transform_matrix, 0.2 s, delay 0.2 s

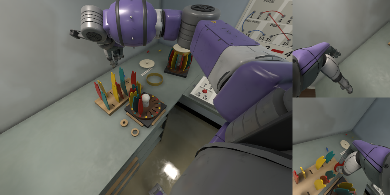R 570 -245 255, 5 4 -100, 58 -81 0, 2, tips 15 34 124, 15 60 126, 7 43 73, -10 40 66. L 448 271 412, 0 0 -100, -100 0 0, 96, tips 15 12 123, 21 -106 124, 4 -106 125, -13 -107 122. Base. Head -41 49. Camera 114 -51 557, 49 -42 -76, -65 -76 0
right matrix: 0.811 0.584 0.047 0.570 0.582 -0.812 0.035 -0.245 0.058 -0.001 -0.998 0.255; gripper: 0.002; thumb: 0.015 0.034 0.124; index: 0.015 0.060 0.126; middle: 0.007 0.043 0.073; ring: -0.010 0.040 0.066
left matrix: -0.001 -1.000 0.002 0.448 -1.000 0.001 0.001 0.271 -0.001 -0.002 -1.000 0.412; gripper: 0.096; thumb: 0.015 0.012 0.123; index: 0.021 -0.106 0.124; middle: 0.004 -0.106 0.125; ring: -0.013 -0.107 0.122
base: 0.000 0.000 0.000
head: -0.711 0.863

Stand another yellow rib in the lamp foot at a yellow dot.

right matrix: 0.983 0.185 0.014 0.635 0.185 -0.983 0.019 -0.247 0.017 -0.016 -1.000 0.216; thumb: 0.015 0.035 0.124; middle: 0.007 0.044 0.074; ring: -0.010 0.041 0.066
left matrix: -0.001 -1.000 0.001 0.448 -1.000 0.001 -0.001 0.271 0.001 -0.001 -1.000 0.412
